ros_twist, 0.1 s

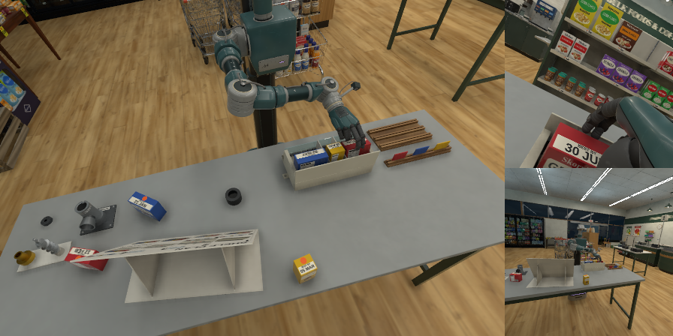R 562 188 944, 48 19 -85, 87 -6 48, 49, tips 15 15 124, 24 79 125, 6 79 126, -10 43 56, -22 42 51. Base. Camera 1091 -235 1603, -63 5 -78, 22 97 -11

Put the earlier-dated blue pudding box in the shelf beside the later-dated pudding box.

twist: {linear: {x: -0.002, y: -0.117, z: 0.080}, angular: {x: -0.05, y: 0.05, z: 0.00}}
gripper: {position: 0.050}
thumb: {thumb_x: 0.000, thumb_y: 0.000, thumb_z: 0.000}
index: {index_x: 0.000, index_y: 0.000, index_z: 0.000}
middle: {middle_x: 0.000, middle_y: 0.000, middle_z: 0.000}
ring: {ring_x: 0.000, ring_y: 0.000, ring_z: 0.000}
little: {little_x: 0.000, little_y: 0.000, little_z: 0.000}
cmd_vel: {linear: {x: 0.000, y: 0.000}, angular: {z: 0.00}}
